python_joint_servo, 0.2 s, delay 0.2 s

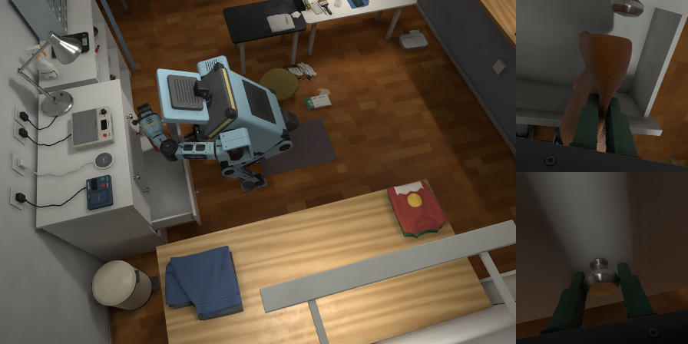R joints 36 37 -65 114 -61 -65 95, 404 -162 374, 91 0 -42, 0 -100 -1, 34. L joints 129 -10 -87 65 85 -84 75, 562 -149 610, 1 -13 -99, 0 -99 13, 9. Torso joints 116. Base. Camera 208 1154 2414, -10 -43 -90, -97 23 -1
right.servo_j([0.636, 0.653, -1.132, 1.988, -1.064, -1.129, 1.652])
right.gripper.move(0.034)
left.servo_j([2.253, -0.169, -1.525, 1.140, 1.489, -1.463, 1.305])
left.gripper.move(0.009)
torso.move(0.116)
base.move(0.000, 0.000, 0.000)

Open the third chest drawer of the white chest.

right.servo_j([0.631, 0.646, -1.133, 1.991, -1.062, -1.141, 1.645])
right.gripper.move(0.000)
left.servo_j([2.248, -0.164, -1.525, 1.146, 1.486, -1.455, 1.303])
left.gripper.move(0.005)
